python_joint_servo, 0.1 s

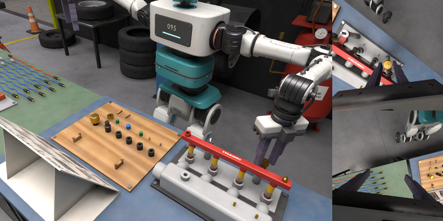R joints 163 74 -134 97 -70 115 -145, 350 -460 308, 0 0 -100, 26 97 0, 128. L joints 80 98 -75 101 92 -94 56, 329 554 116, 0 0 -100, -80 60 0, 38. Torso joints 388. Base. Camera 897 636 651, -61 -53 -60, -67 74 4
right.servo_j([2.846, 1.300, -2.331, 1.696, -1.215, 2.013, -2.524])
right.gripper.move(0.128)
left.servo_j([1.391, 1.705, -1.313, 1.760, 1.607, -1.645, 0.983])
left.gripper.move(0.038)
torso.move(0.388)
base.move(0.000, 0.000, 0.000)

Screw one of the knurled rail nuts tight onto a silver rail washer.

right.servo_j([2.847, 1.303, -2.334, 1.699, -1.216, 2.011, -2.523])
left.servo_j([1.494, 1.702, -1.407, 1.759, 1.595, -1.657, 1.428])
torso.move(0.389)
